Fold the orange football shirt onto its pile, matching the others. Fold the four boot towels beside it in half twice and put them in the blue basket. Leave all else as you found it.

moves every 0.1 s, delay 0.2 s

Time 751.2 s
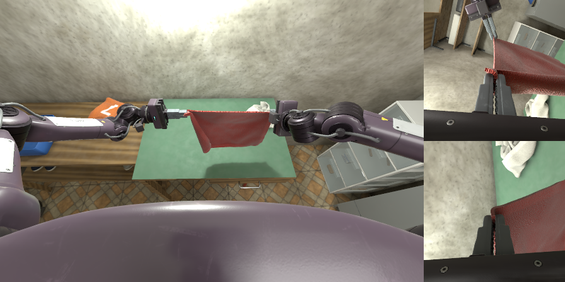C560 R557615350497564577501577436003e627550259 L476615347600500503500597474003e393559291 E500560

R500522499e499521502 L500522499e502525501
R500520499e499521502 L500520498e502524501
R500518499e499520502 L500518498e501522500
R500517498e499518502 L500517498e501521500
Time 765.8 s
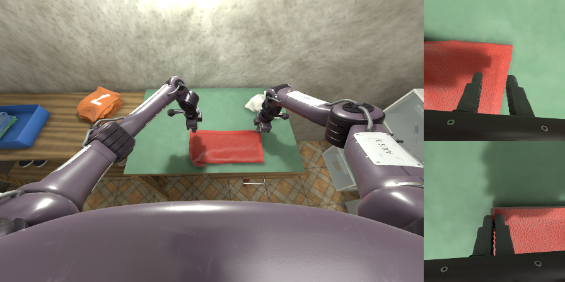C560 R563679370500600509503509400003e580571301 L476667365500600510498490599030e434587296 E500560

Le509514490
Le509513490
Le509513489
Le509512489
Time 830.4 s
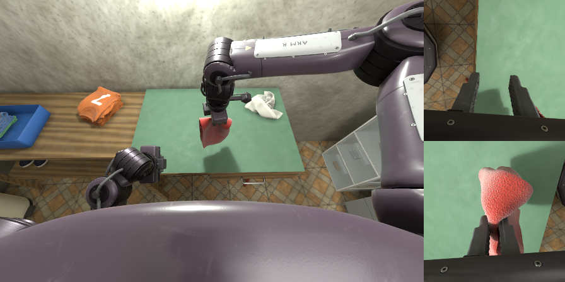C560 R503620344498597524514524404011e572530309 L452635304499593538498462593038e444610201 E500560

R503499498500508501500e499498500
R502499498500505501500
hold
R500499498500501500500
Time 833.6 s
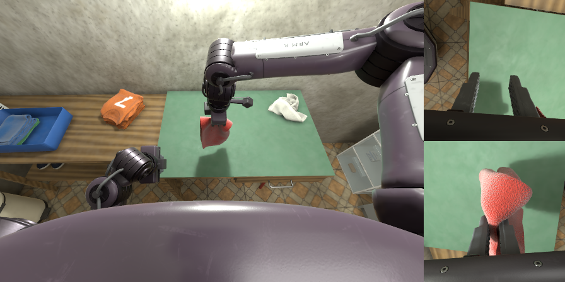C560 R504620343499597524503524403011e568530309 L451635304499593538498462593038e440610201 E500560

B509563501
B509565501
B509565501
B509564501
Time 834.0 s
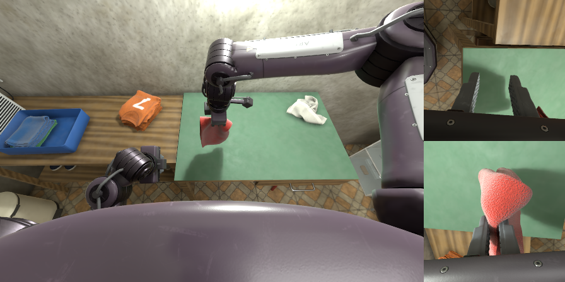C560 R504620343499597524503524403011e572530309 L451635304499593538498462593038e444610201 E500560

B509563501
B508561501
B508559501
B508556501
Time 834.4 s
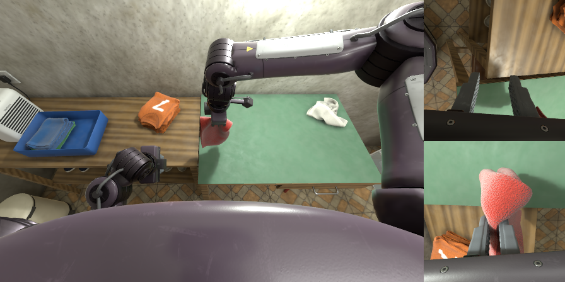C560 R504620343499597524503524403011e572530309 L452636304499593538498462593038e445610200 E500560

B508552501
B507548501
B506544500
B505539500
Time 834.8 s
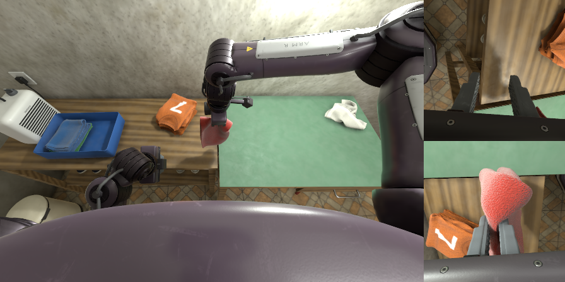C560 R504620343499597524503524403011e570530309 L452636304499593538498462593038e442610201 E500560

B504533500
B504528501
B503522501
B502515500
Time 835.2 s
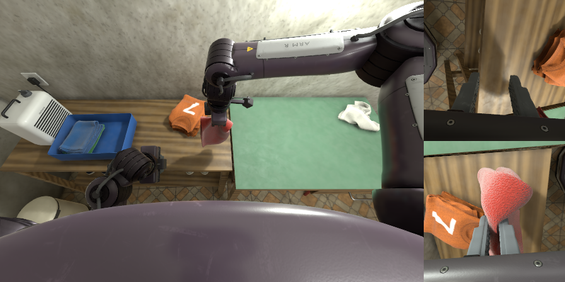C560 R505620343499597524503524403011e573530309 L452635304499593538498462593038e445610201 E500560

B501509500
B501504500
B501504500
B502510500
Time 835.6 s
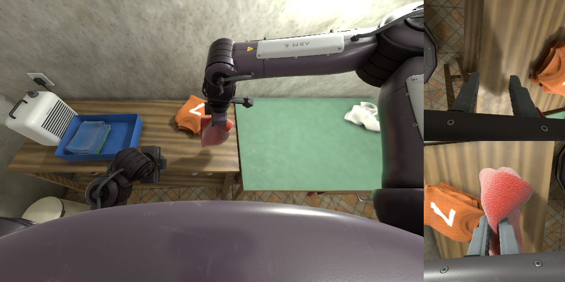C560 R505620343499597524503524403011e573530309 L452636304499593538498462593038e445610201 E500560

B504518500
B505525500
B506531500
B507537500
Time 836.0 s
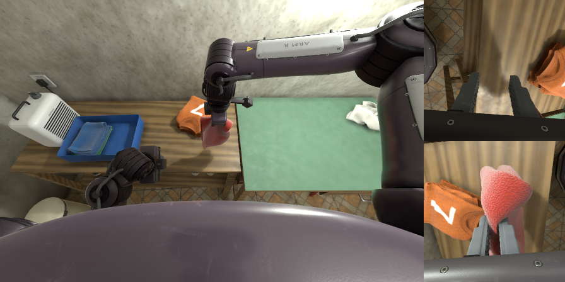C560 R503620343499597524503524403011e570530309 L451635305498593538498462593038e443610201 E500560

B509542500
B510547500
B510551500
B511555500
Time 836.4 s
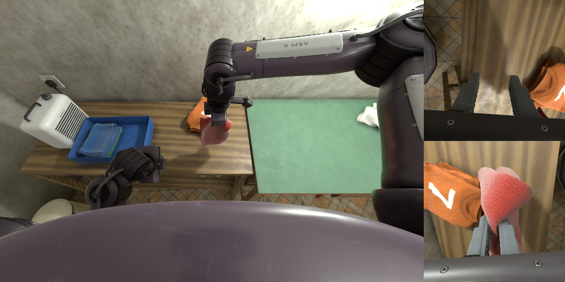C560 R504620343499597524503524403011e571530309 L451635304499593538498462593038e443610201 E500560

B512558500
B512561500
B512562500
B513563500
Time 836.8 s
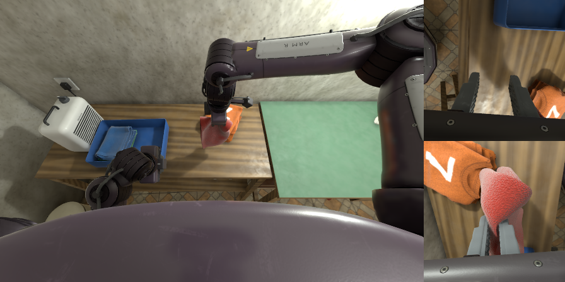C560 R504620343499597524503524403011e568530309 L451635304499593538498462593038e440610201 E500560

B513564500
B513563500
B513562500
B512560501
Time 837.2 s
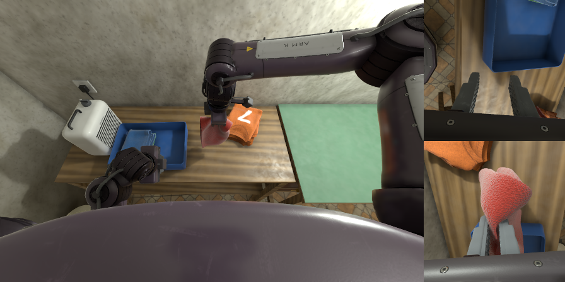C560 R504620343499597524503524403011e572530309 L452636304499593538498462593038e444610201 E500560

B511557500
B511553500
B510550500
B509545500
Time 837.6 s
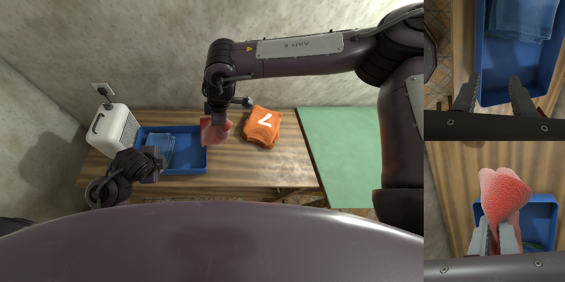C560 R504620343499597524503524403011e573530309 L452636304499593538498462593038e445610200 E500560

B508540500
B507534500
B506528500
B505521500
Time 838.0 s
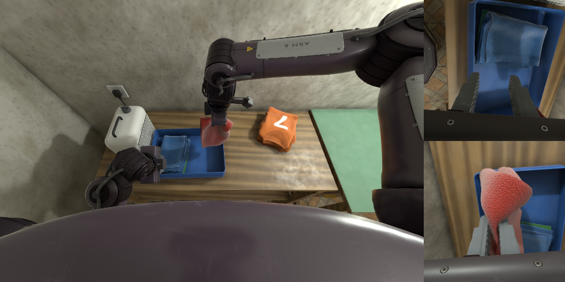C560 R505620343499597524503524403011e573530308 L452636304499593538498462593038e445610200 E500560

B503515500
B501508500
hold
hold
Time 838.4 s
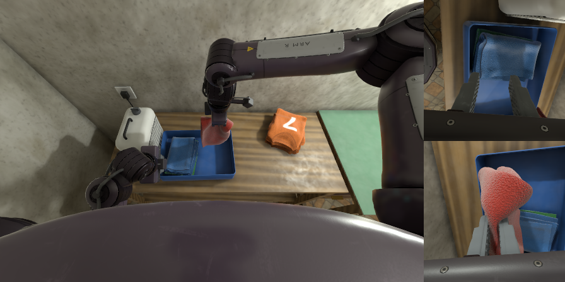C560 R505620343499597524503524403011e573530308 L452636304499593538498462593038e445610200 E500560

hold
hold
hold
hold
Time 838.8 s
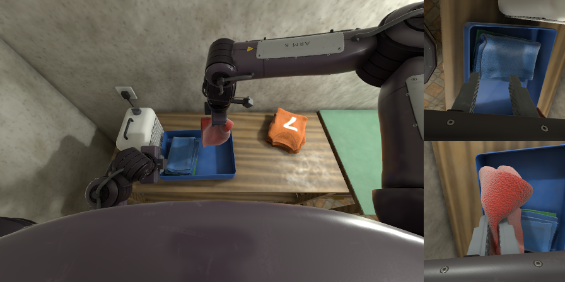C560 R504620343499597524503524403011e572530309 L451635304499593538498462593038e444610201 E500560

hold
hold
hold
hold
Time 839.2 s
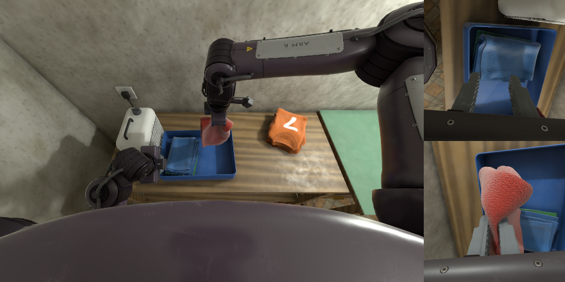C560 R504620343499597524503524403011e572530309 L452636304499593538498462593038e444610201 E500560

hold
hold
R500501502
R500503505
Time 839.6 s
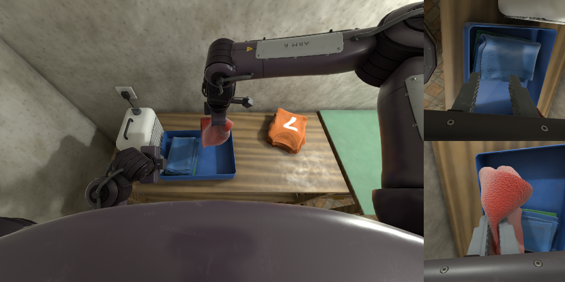C560 R504620343499597524503524403011e572530309 L452635304499593538498462593038e444610201 E500560

R500504506499501500500
R500504506
R500505506
R500505507
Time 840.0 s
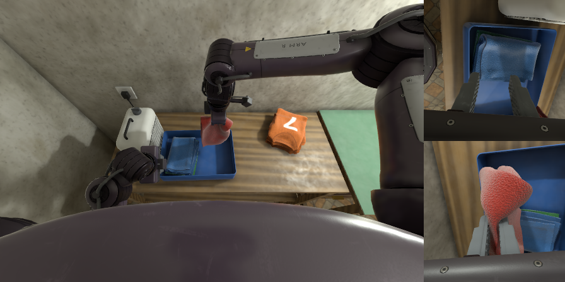C560 R504622346499597523503523403011e571531309 L452635304499593538498462593038e444610201 E500560

R501506507499501500500
R501507507
R500507507
R500507507499502501500
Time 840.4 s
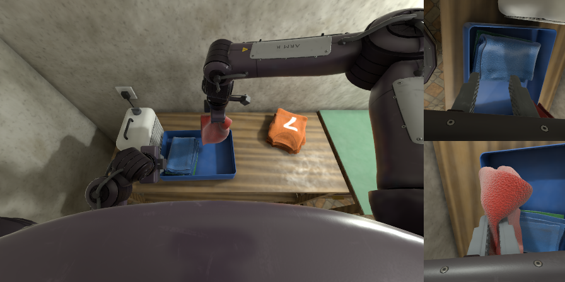C560 R504625350500597522502522403011e569533310 L452635304499593538498462593038e444610201 E500560

R500508507
R500509507499501500500
R500510507
R500511507498501500500
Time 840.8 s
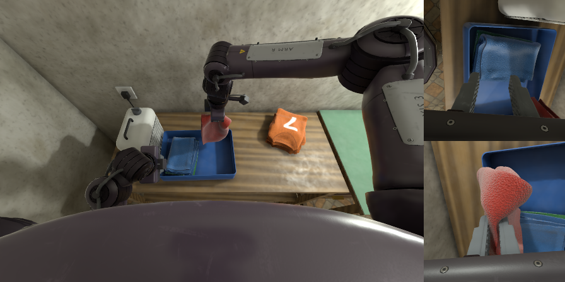C560 R504628353499598521501521402011e567536311 L452635304499593538498462593038e444610201 E500560

R500511506497501500500
R501512506497501500500
R501513506498500500500
R500514505498500500500
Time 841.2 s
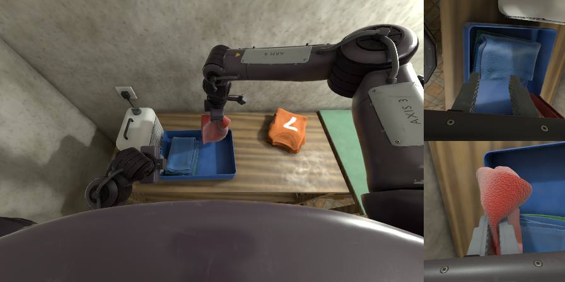C560 R504634357500598518501518402011e564539311 L452635304499593538498462593038e444610200 E500560

R500513503497501501500
R500513500497501501500
R501513496497500500500
R501513490497500500500
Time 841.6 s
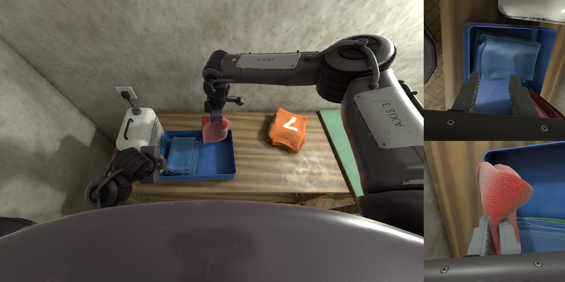C560 R504641359499599514501514401011e561543312 L452635304499593538498462593038e444610200 E500560

R501511486497500500500
R501508485e501503500
R501507484e502502500
R501506483e502502501
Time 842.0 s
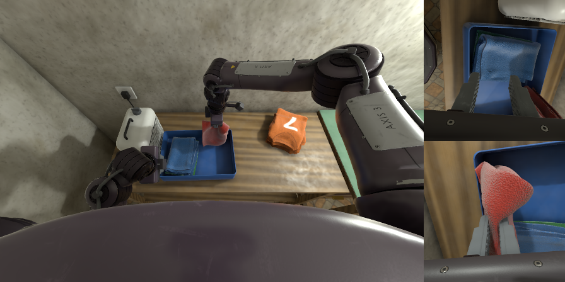C560 R504646355500599511501511401011e561546312 L452635304499593538498462593038e444610200 E500560

R501507483
R501509485
R501510486
R500510486500500500500
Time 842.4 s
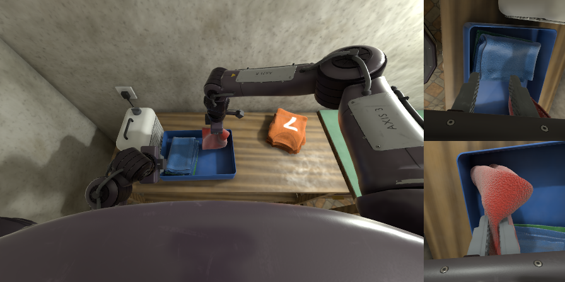C560 R504650347500599511501511401011e564547311 L452635304499593538498462593038e444610201 E500560

R500510487
R501511486
R501511487
R501511487
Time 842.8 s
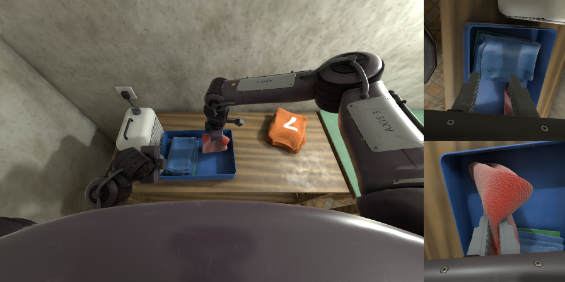C560 R504655342500599512502512401011e565550311 L452635304499593538498462593038e444610201 E500560

R501511487
R500511487
R500511487
R500511487
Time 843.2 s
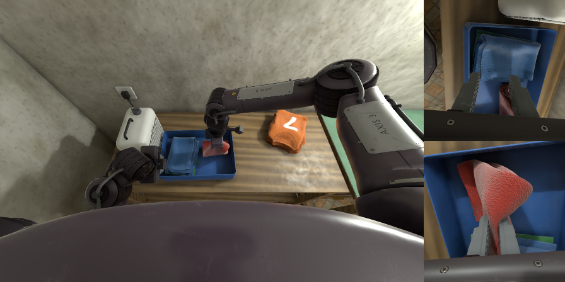C560 R504660337500599512501512401011e565553311 L452635304499593538498462593038e444610201 E500560

R501511489
R501511489
R500511488
R500510489498501500500
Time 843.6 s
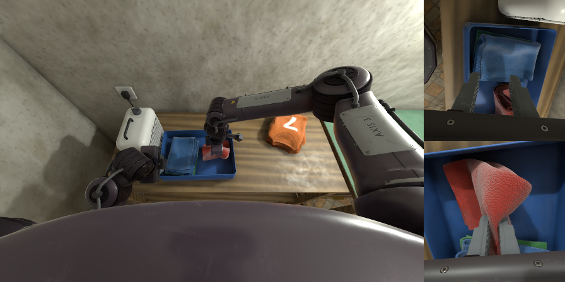C560 R504665333500599512502512401011e565556310 L452635304499593538498462593038e444610201 E500560

R501510489
R501510489
R500510490499500500500e498505499
R500510490498500500500e495503500
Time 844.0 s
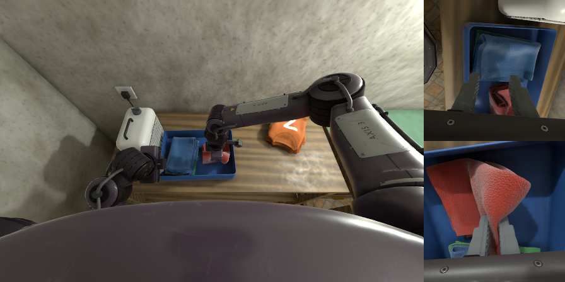C560 R504670328500599511501511401011e565560310 L452635304499593538498462593038e444610201 E500560

R500509491e497505499
R501509491498500500500e500508498
R501509492e500507498
R501509492498500501500e498505499
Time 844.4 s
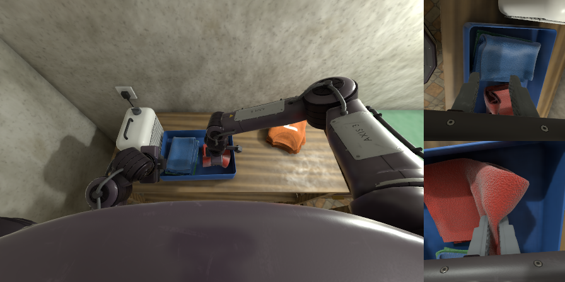C560 R504674324500600509501509400011e564562309 L452636304499593538498462593038e444610201 E500560

R500508492497500500500e498505499
R500508493e497505499
R500507493498501500500e497504499
R501507493498501500500e499506498
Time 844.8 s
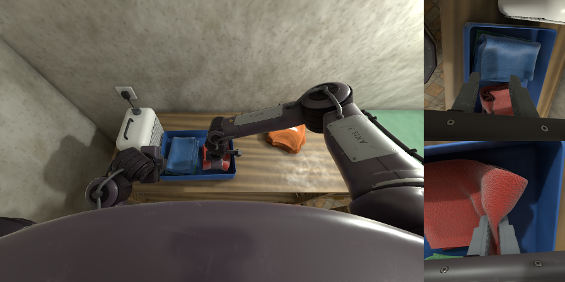C560 R504678321500600506502506400011e563564309 L452635304499593538498462593038e444610201 E500560

R500506494498500500500
R500505495498500500500
R500503497
hold
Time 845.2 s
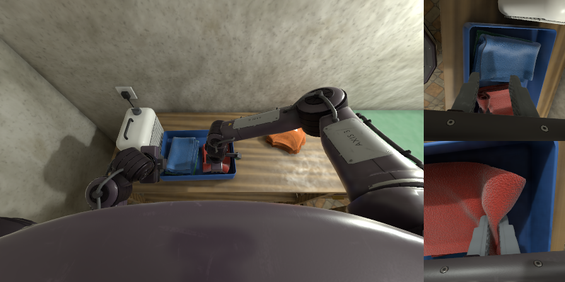C560 R504681319500600504501504400011e562567308 L452636304499593538498462593038e444610201 E500560

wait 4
R501500500
hold
hold
hold
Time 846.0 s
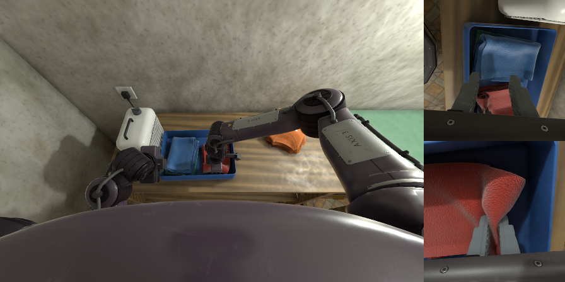C560 R504682319500600504501504400011e562567308 L452636304499593538498462593038e444610201 E500560

R501499497500500500510
R501499495500500500514
R500499495
R500499495499500500515
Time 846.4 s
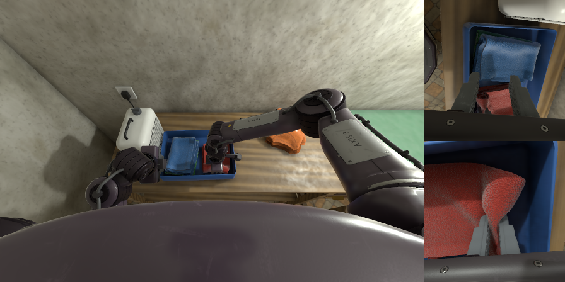C560 R504682318500600504501504400024e563567308 L452636304499593538498462593038e444610201 E500560

R500499495
R500498495
R500494496
R501490498
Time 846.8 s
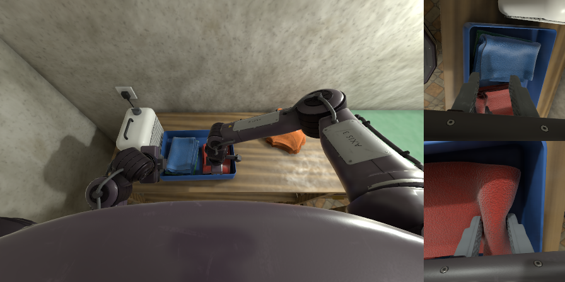C560 R504682316500600504501504400032e563567308 L452636304499593538498462593038e444610201 E500560

R501488498
R501487498
R500487497
R500487496
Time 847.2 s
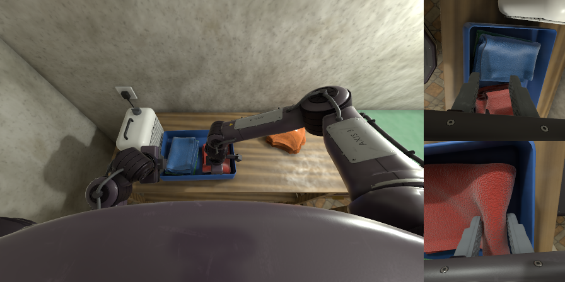C560 R504677316500600504501504400032e565565309 L452636304499593538498462593038e444610201 E500560

R500487495
R501487496
R501488496e502491502
R501488496
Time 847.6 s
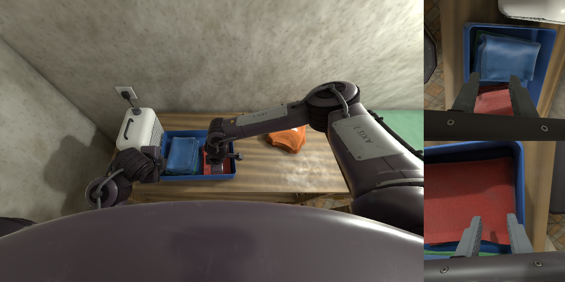C560 R504672314500600504501504400032e566562309 L452636304499593538498462593038e444610201 E500560

R504486496502500500500
R509485495505500500500
R513484495506500500500
R516482495507500501500
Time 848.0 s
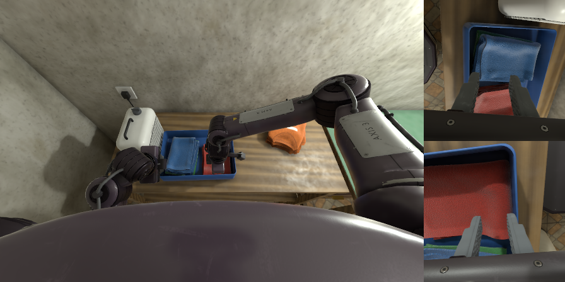C560 R507665312500600509501509400032e569558309 L452636304499593538498462593038e444610201 E500560

R519481495507500501500
R521481495506500500500
R522482495505500499500
R524483495504500500500e521484493
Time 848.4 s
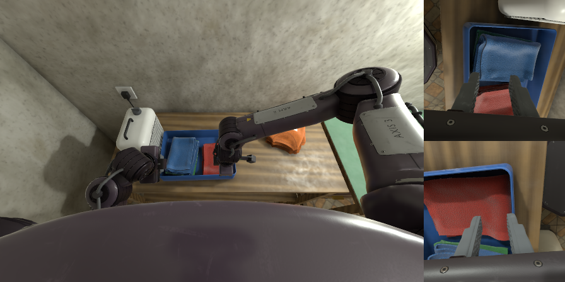C560 R515657311499598518501518402032e578553308 L451636304499593538498462593038e444610201 E500560

R525485495504500500500e525485491 Le501501502
R527486495503500500500e527487488
R527487496502500500500e528488486
R526489496502500500500 Le499501501
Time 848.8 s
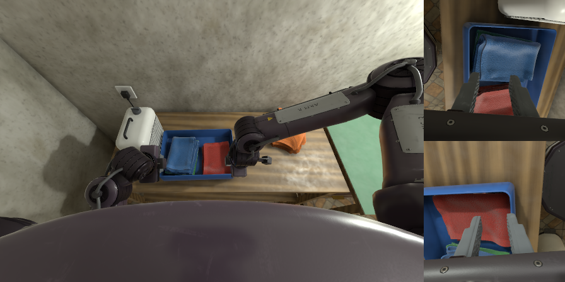C560 R527650309499597523501523403032e589546304 L451635304499593538498462593038e445610201 E500560

R525490497
R524493498501500499500
R521495498
R517496498
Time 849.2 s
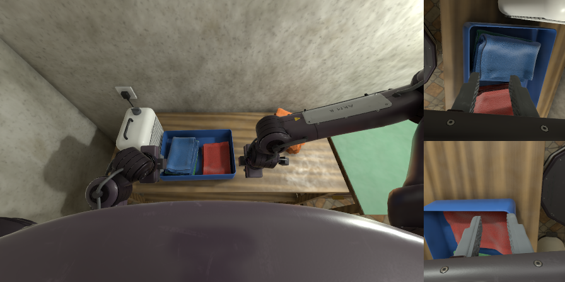C560 R537646308499597525501525403032e601542297 L451635305499593538498462593038e444610201 E500560

R509497498
hold
hold
hold
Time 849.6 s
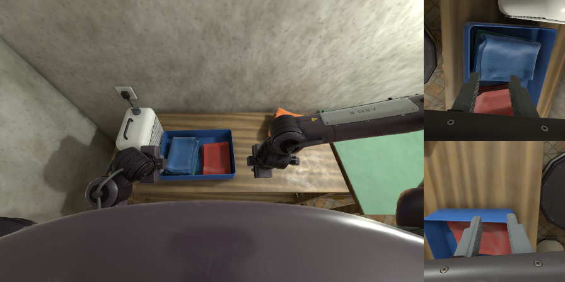C560 R541645308500597525502525403032e606541293 L451635305499593538498462593038e444610201 E500560

hold
hold
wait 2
B500498500
B499494500
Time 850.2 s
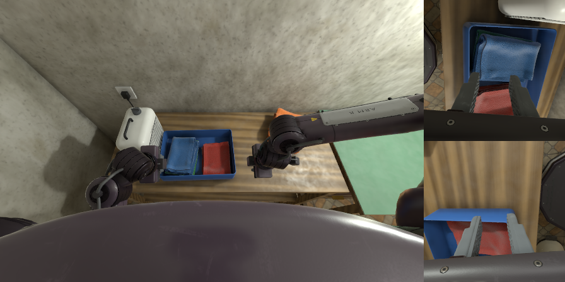C560 R541646308500597525502525403032e606541293 L451635305499593538498462593038e444610201 E500560

B497487500
R501500499 B495479501
B493472501
B492466500
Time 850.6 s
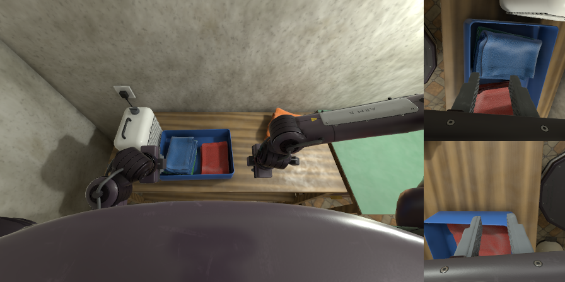C560 R541645308500597525502525403032e607541292 L452636304499593537498462593038e445610200 E500560

B491461500
B490456501
B489451501
B488447501
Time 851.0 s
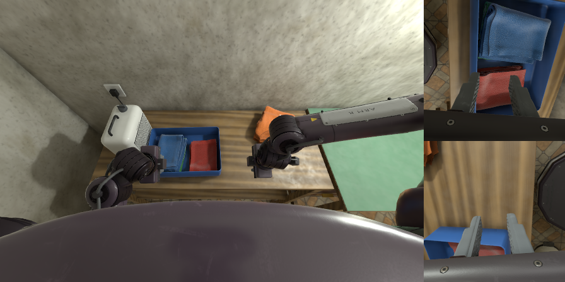C560 R541646308500597525502525403032e606542293 L452635304499593538498462593038e444610201 E500560

B487443501
B486440501
B486438501
B486437501
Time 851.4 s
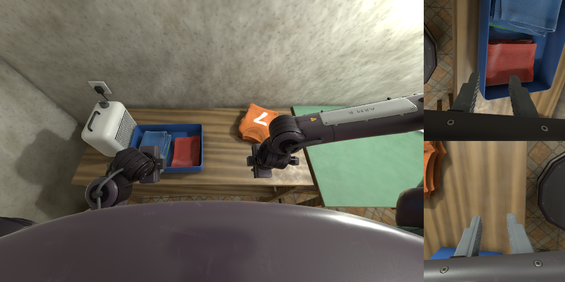C560 R541646308500597525502525403032e603542293 L452635304499593538498462593038e441610202 E500560

B486437501
B485437501
B485438501
B486440501
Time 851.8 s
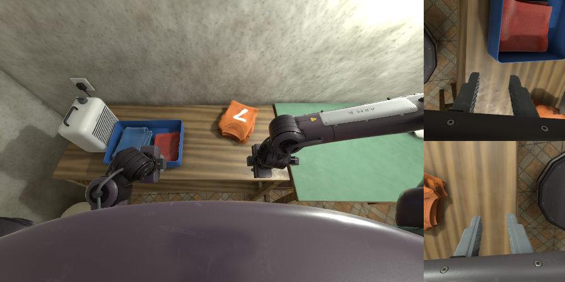C560 R541646308500597525502525403032e602541293 L451635304499593538498462593038e440610202 E500560

B487442501
B488445501
B489449501
B489454501
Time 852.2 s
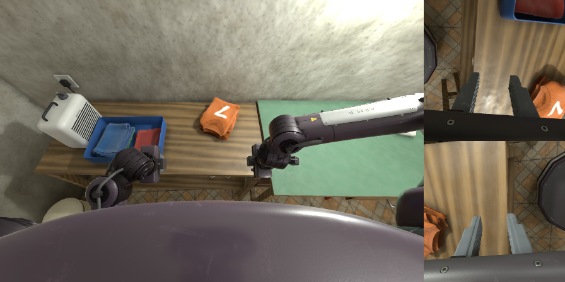C560 R540646308500597525501525403032e602542293 L451635305499593538498462593038e440610202 E500560

B490459501
B492464501
B494470501
B495477500
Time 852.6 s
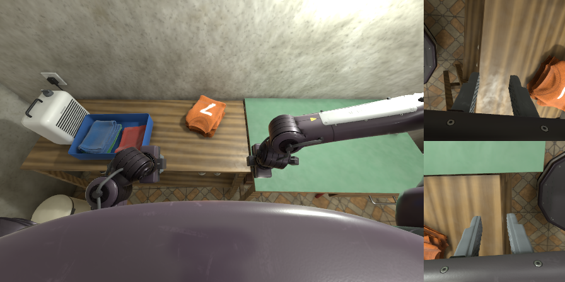C560 R540646308500597525501525403032e603542294 L451635305499593538498462593038e442610202 E500560

B496484500
B498491500
B499496500
B500497500
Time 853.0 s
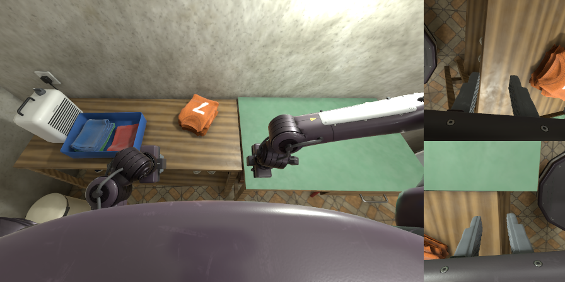C560 R540646308499597525501525403032e604542293 L451635305498593538498462593038e443610201 E500560

B500493500
B500488500
B500482500
B500478500
